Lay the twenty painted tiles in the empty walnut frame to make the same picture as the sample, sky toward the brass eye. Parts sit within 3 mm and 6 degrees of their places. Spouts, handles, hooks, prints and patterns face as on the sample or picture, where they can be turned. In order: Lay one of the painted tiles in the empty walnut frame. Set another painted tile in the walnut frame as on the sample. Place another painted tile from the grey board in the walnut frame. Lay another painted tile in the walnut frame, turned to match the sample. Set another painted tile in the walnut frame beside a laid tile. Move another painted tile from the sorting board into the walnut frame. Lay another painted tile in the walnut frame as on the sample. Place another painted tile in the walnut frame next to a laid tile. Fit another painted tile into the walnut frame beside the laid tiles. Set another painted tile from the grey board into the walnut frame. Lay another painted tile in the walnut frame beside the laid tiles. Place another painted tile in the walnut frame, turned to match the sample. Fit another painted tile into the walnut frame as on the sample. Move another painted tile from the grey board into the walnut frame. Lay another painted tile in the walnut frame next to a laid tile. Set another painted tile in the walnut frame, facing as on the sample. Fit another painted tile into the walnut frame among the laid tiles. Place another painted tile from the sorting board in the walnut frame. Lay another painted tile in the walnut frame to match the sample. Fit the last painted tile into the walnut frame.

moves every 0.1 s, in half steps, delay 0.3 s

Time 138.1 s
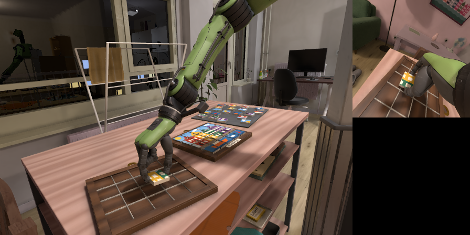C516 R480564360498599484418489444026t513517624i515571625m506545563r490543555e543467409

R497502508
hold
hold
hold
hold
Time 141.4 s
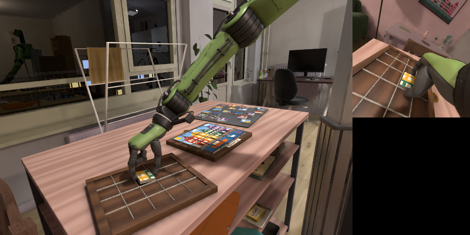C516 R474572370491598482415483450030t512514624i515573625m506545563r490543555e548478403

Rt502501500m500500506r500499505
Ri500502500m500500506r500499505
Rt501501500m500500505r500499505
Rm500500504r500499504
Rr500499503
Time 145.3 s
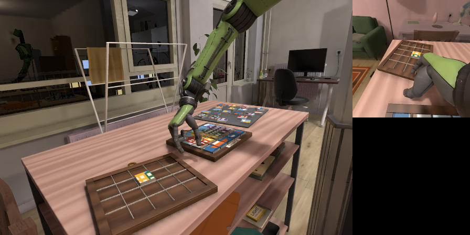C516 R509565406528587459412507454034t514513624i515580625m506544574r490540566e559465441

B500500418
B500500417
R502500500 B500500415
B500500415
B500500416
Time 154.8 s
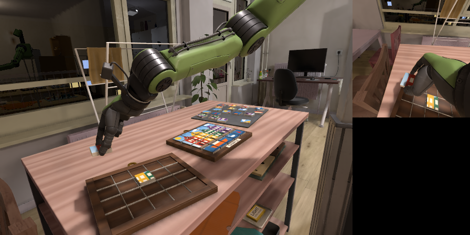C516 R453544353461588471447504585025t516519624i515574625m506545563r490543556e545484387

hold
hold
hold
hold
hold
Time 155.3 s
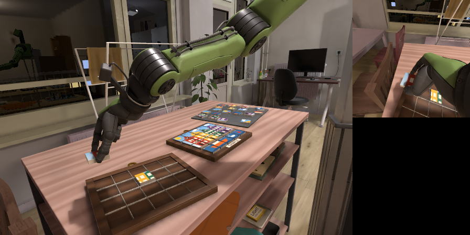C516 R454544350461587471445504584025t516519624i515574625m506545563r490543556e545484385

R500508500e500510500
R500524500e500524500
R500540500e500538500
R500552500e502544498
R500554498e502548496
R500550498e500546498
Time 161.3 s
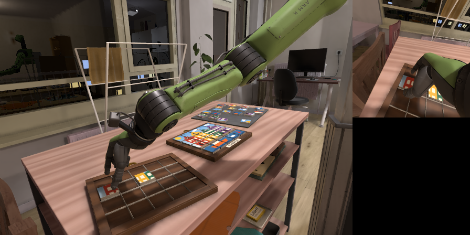C516 R459563355468593484449497586034t515513624i515580625m506544574r490540566e545504386

R575500490522500468500
R580504492522500466500
R580506494520498466500
R578508496518498469500
R566510501514500475500
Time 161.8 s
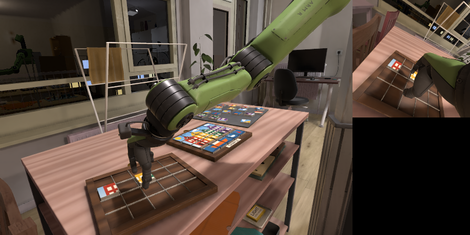C516 R479562352496600504447494585034t515513624i515580625m506544574r490540566e547507381

R546508501511500481500
R524504500505500488500
hold
R502500500
R500500500500500500500
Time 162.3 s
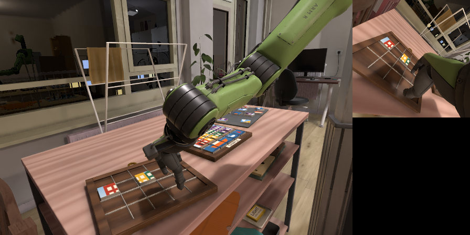C516 R495564353516597516445495584034t515513624i515580625m506544574r490540566e551510379

hold
hold
hold
R498500500
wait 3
B500500499
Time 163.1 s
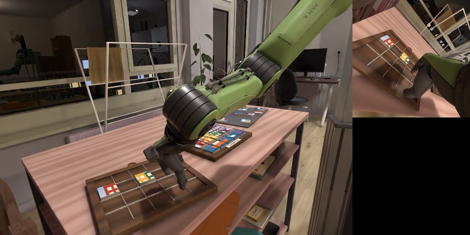C516 R495564353516597516445496584034t515513624i515580625m506544574r490540566e551510378

B500500493
B500500485
B500500475
R500500502 B500500467
B500500460
R500500502 B500500453
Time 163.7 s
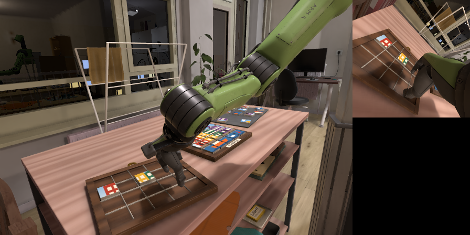C516 R494564359517597515449495586034t515513624i515580625m506544574r490540566e551510383

B500500447
B500500440
B500500435
B500500429
B500500425
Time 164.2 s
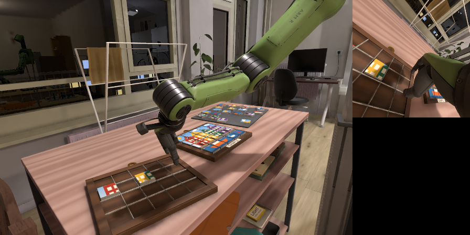C516 R493564388519597512465495593034t515513624i515580625m506544574r490540566e553510401

B500500422
R500500502 B500500419
B500500416
B500500415
R502498500 B500500415
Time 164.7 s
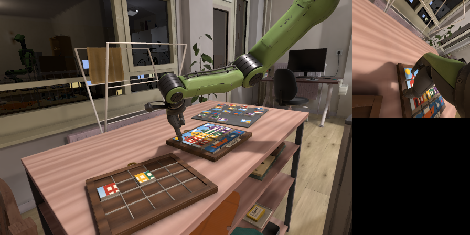C516 R502565432522597506492495600034t515513624i515580625m506544574r490540566e563510428

B500500415
B500500416
B500500418
B500500421
B500500425
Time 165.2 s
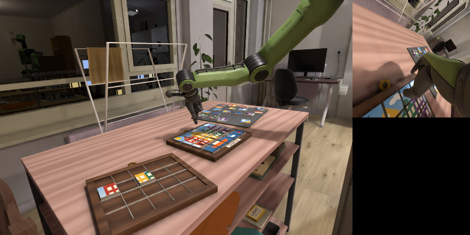C516 R526564476523597499523495597034t515513624i515580625m506544574r490540566e583510453

B500500429
B500500433
B500500439
B500500446
R500500498 B500500453
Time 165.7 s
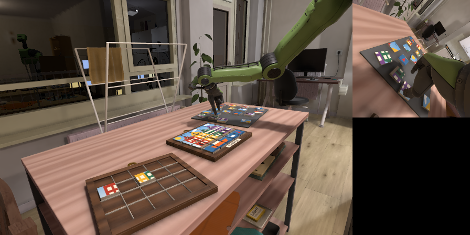C516 R557564507522597493549495587034t515513624i515580625m506544574r490540566e606510470

B500500460
B500500467
R500498498 B500500475
B500500483
R498498498 B500500491
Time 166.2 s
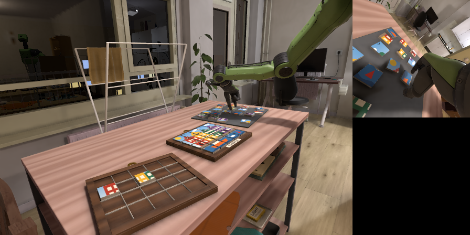C516 R581565522520597489563496577034t515513624i515580625m506544574r490540566e622510476

hold
hold
R500500500
R500504502
R500510502
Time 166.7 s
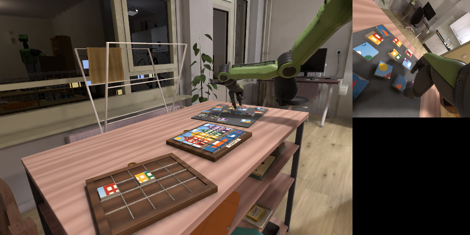C516 R584564524520597489565496576034t515513624i515580625m506544574r490540566e625510477

R498522504498500502500
R498532504
R500538502498500502500
R500536500498500504500
R500528500
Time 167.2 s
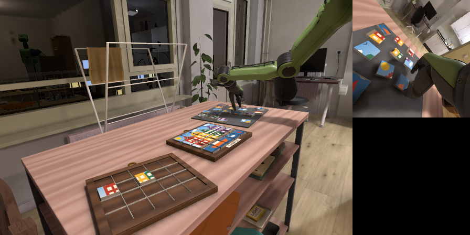C516 R584569525519597487565497576034t515513624i515580625m506544574r490540566e623510477

R500516500
R500508500
hold
R500500500500500500500
Rt501505500i500496500
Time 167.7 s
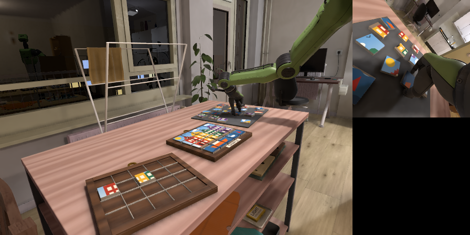C516 R584575525517598486565499576034t515513624i515580625m506544574r490540566e622511475

Rt501512500i500489500
Rt500505500i500496500
Rt501508499i501493499m500500497r500500498
Rt501511498i501490498r500500497
Rm500500497r500500497
Rt501511498i501488498m500500497r500500497
Rm500500497r500500497
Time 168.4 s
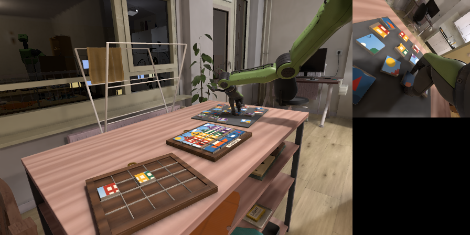C516 R584575525517598486565499576025t515519624i515575625m506544572r490540564e622511475

Rm500500497r500500497
Rm500500497r500501497
hold
Rm500500497r500501498
R502502500
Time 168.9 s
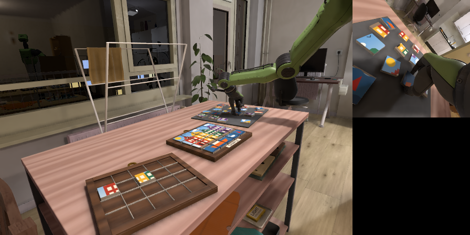C516 R584575525517598486565500576025t515519624i515574625m506544568r490540559e622511475

hold
Rm500501498r500501499
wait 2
R502490500
R500478500502500498500
R496462500502498498500
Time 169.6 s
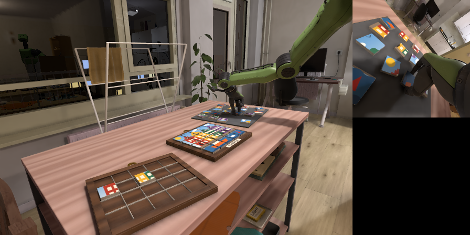C516 R584575525517598486565499576025t515519624i515574625m506545563r490543556e622511475

R492454499500494498500
R480462499498484500500
R466476503494474504500
R456484501492466507500
R450488500492464507500
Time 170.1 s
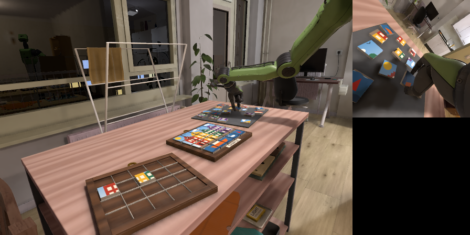C516 R581566525518598488559499581025t515519624i515574625m506545563r490543556e624510477

R448488496493462509500
R445488494495460508500
R445490492495460508500
R445492490496462506500
R445492488496462506500
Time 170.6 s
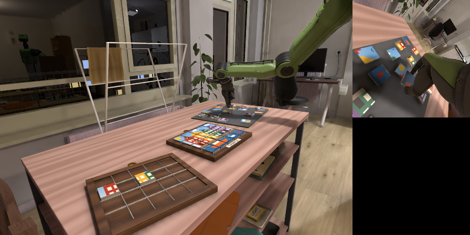C516 R569563525517598488531507595025t515519624i515574625m506545563r490543556e622509477

R443492486496460506500
R443494486498460506500
R443496486500462506500
R443496484500462506500
R443496484502460506500
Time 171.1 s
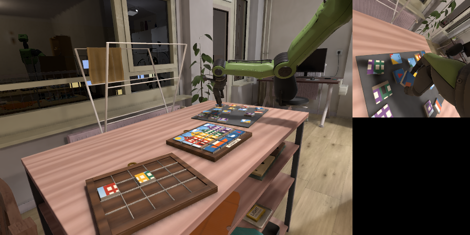C516 R555561522516598490495511599025t515519624i515574625m506545563r490543556e618510475

R443498482502460504500
R442500480502462504500
R442500480504462506500
R442504478506460506500
R442504478506460504500
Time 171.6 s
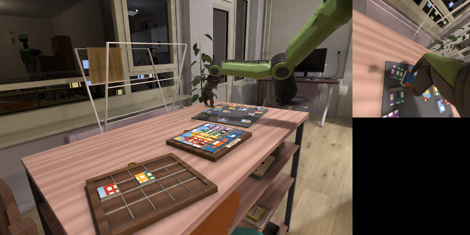C516 R539560518514599497460508591025t515519624i515574625m506545563r490543556e613510471

R442504476508462503500
R444506476510462503500
R444508472510462503500
R444508470512462503500
R443508468512462505500
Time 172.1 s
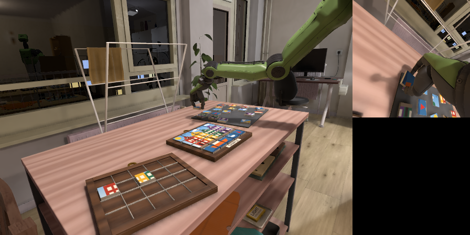C516 R524562513510599508430501571025t515519624i515574625m506545563r490543556e606511466

R445508466512464505500
R449508466512468503500
R462506473510476503500
R477504482506484502500
R489502491
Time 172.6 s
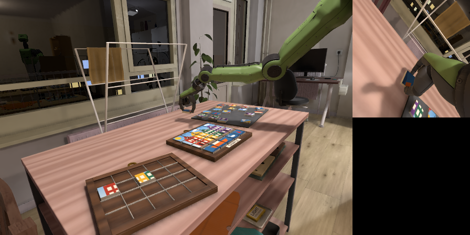C516 R509564505502598521410493544025t515519624i515574625m506545563r490543556e599510460

R496500496500498502500
R500500498500500502500
hold
R500500498
B500500505
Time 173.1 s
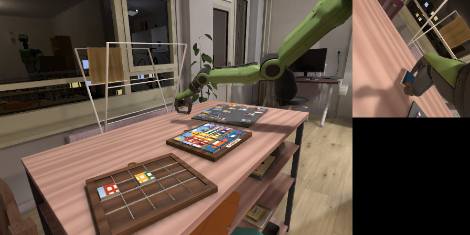C516 R506564503499597524408490537025t515519624i515574625m506545563r490543556e598510458

B500500514
B500500525
R498498496 B500500536
B500500546
B500500554
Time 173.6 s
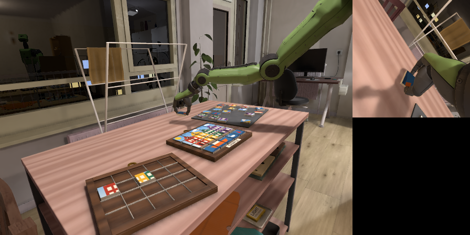C516 R502565497498597524406490534025t515519624i515574625m506545563r490543556e595510456

B500500561
R498500498 B500500568
R498500498500498500500 B500500574
B500500578
B500500580
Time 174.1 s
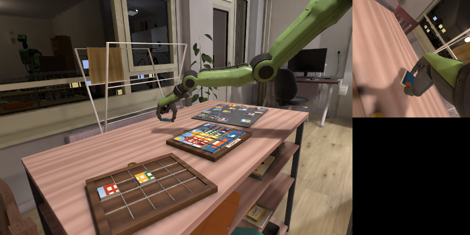C516 R480564463494597523401490514025t515519624i515574625m506545563r490543556e580510442

R502498500500500500500 B500500582
Rt500511498r500501499 B500500582
B500500581
B500500578
B500500574
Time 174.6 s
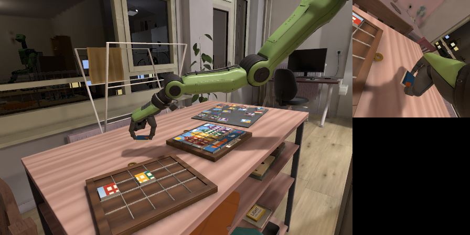C516 R463564409487597521402490484025t515519624i515574625m506545563r490543556e564510418

B500500568
B500500562
B500500554
B500500545
R500500502 B500500536
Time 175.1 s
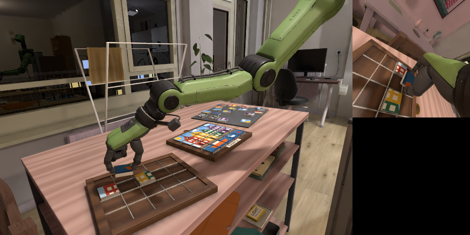C516 R462564354482597516410490457025t515519624i515574625m506545563r490544555e557510393

B500500526
B500500515
R500500502
hold
hold
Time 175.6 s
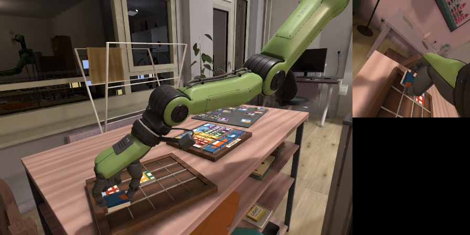C516 R466564335480597514415490448025t515519624i515574625m506545563r490544555e556510382

hold
hold
R500502500
R502504502
R502512502500500498500
R502520502
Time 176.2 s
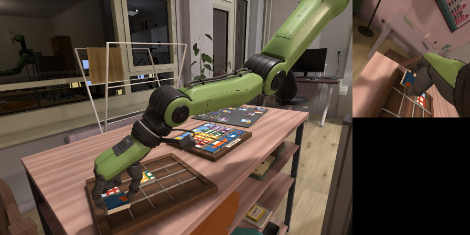C516 R466565335480597514415490448025t515519624i515574625m506545563r490544555e556510382

R500524500
R500522500498500500500
R500516500
R500512500
hold
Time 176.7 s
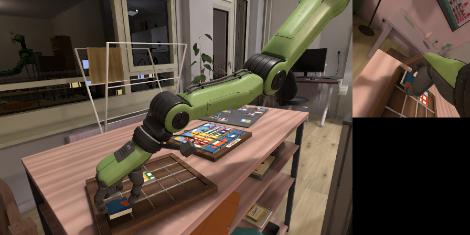C516 R466569336481597514415491448025t515519624i515574625m506545563r490544555e556509381

hold
R502500500
hold
hold
hold
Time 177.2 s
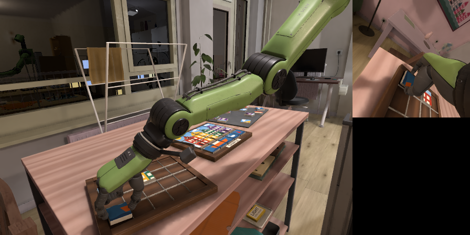C516 R466571335481597513415491448025t515519624i515574625m506545563r490544555e556509380

hold
hold
R500500498
hold
R500498498
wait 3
R500502500
R500504498500500498500
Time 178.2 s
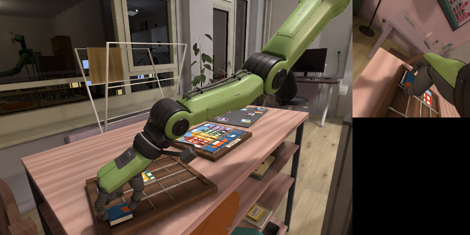C516 R466571335481597513415491448025t515519624i515574625m506545563r490544555e556509380

R500504498
R500500498500500500500
R500500500
hold
Rt501508499i501491499
Rt500503500i500497500
Rt500499500i500501500
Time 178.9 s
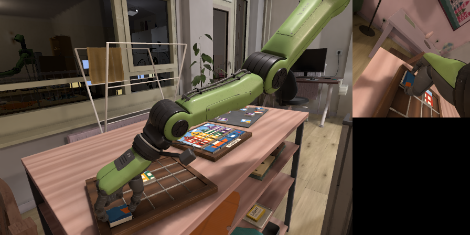C516 R466572335482597513415491448026t515519624i515574625m506545563r490544555e555508379

Rt500498500i500502500
Rt500497500i500503500
Rt500496500i500504500
Rm500499503r500499503
Rm500499506r500497506
Ri500501500m500500506r500497506
Rm500500506r500498506
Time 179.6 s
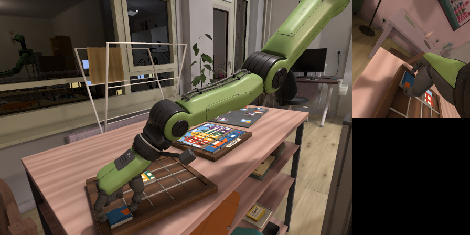C516 R466572335482597513415491448032t515515624i515579625m506545563r490543555e555508379

Rm500500505r500500505
Rm500499504
hold
hold
R500492500
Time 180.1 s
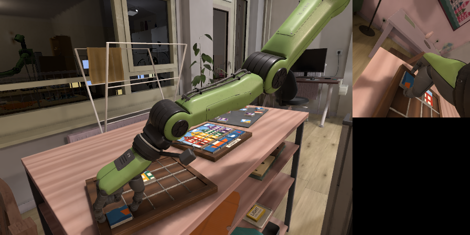C516 R466572335482597513415491448033t515514624i515580625m506544572r490540565e555508379

R502482500
R506468502502500500500
R514464505504500498500
R537470511506500496500
R557482518508500493500
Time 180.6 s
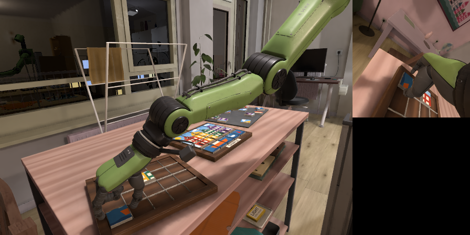C516 R466569335482597514415491448033t515514624i515580625m506543574r490541566e556509381

R557494518505500492500
R541500513504500494500
R523502506
R508502501502500498500
hold
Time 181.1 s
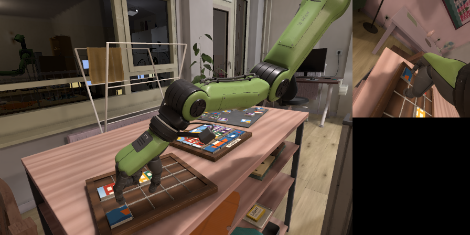C516 R478564339486597519414498448033t515514624i515580625m506543574r490541566e563516388

hold
hold
B500500496
B500500489
B500500479
R498500502 B500500470
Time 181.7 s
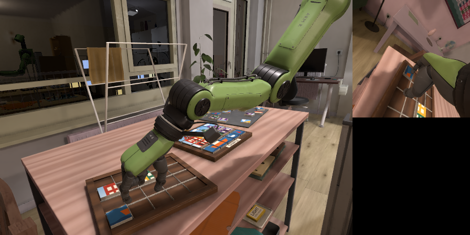C516 R479564340487597520414499449033t515514624i515580625m506543574r490541566e563516389

B500500462
R500500502 B500500454
B500500447
B500500440
R500500502 B500500435
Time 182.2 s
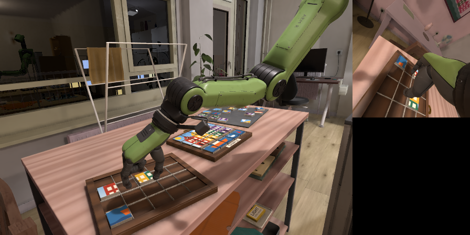C516 R475564361489597521409499459033t515514624i515580625m506543574r490541566e565516399

B500500430
B500500425
B500500421
B500500419
B500500417
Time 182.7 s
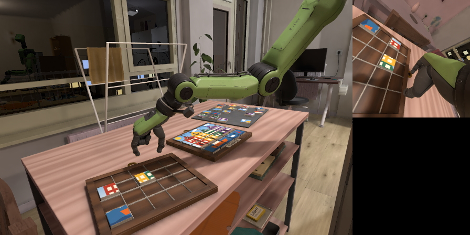C516 R476565400494597523402499480033t515514624i515580625m506543574r490541566e573516420

B500500415
R502498502 B500500415
B500500416
B500500418
B500500420
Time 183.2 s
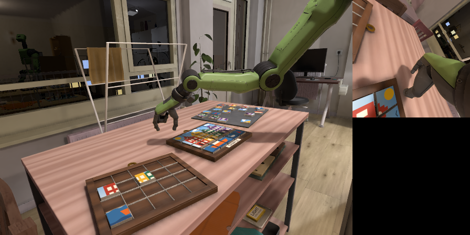C516 R493565457502597524401499513033t515514624i515580625m506543574r490541566e589516443

B500500424
B500500428
B500500433
R498500500 B500500439
B500500446
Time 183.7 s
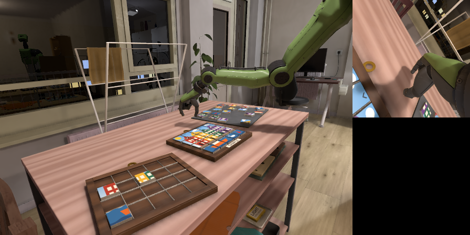C516 R522564500509597522409499541033t515514624i515580625m506543574r490541566e610517459

R498498498 B500500453
B500500461
B500500469
B500500477
B500500485
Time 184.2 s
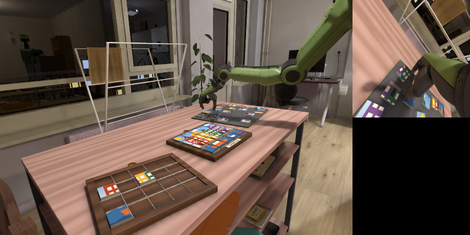C516 R546564521512597520417499556033t515514624i515580625m506543574r490541566e626516465

R498500498
hold
hold
hold
hold
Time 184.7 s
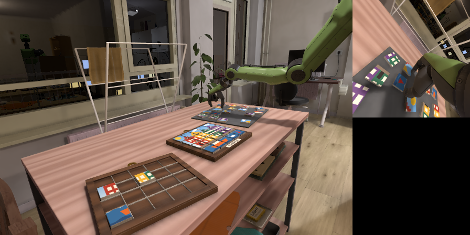C516 R554564528514597519421499561033t515514624i515580625m506543574r490541566e630516466

R500504500
R498510498
R496520496498498500500
R498530498
R500536500
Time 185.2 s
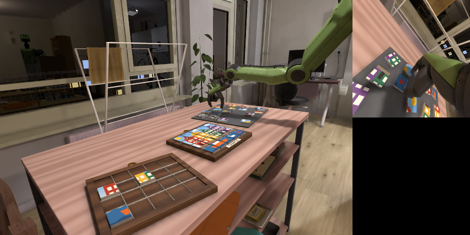C516 R554565527513597519421499561033t515514624i515580625m506543574r490541566e630516466

R500536500498498500500
R500528498
R500518498
hold
R500502500
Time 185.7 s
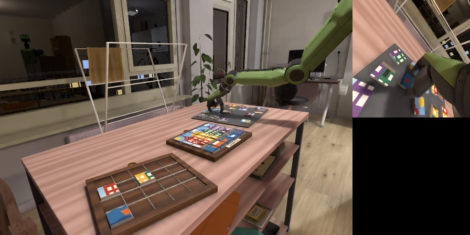C516 R554574527513597518420500560033t515514624i515580625m506543574r490541566e628516465

hold
Rt500508500i500491500
Rt500503500i500497500
Rt501507499i501493499m500500499r500500499
Rt501511498i501490498m500500497r500500497
Rt501511498i501489498
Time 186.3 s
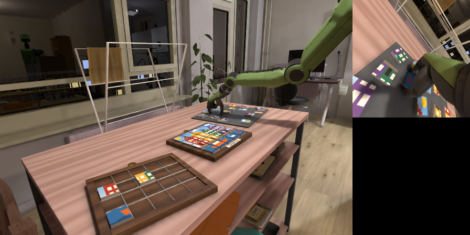C516 R554575527513597518420500560027t515517624i515576626m506543574r490541566e628516465

Rt501511499m500500497r500500497
Ri501489499m500500497r500500497
Rm500500497
Ri501489498m500500497r500500497
hold
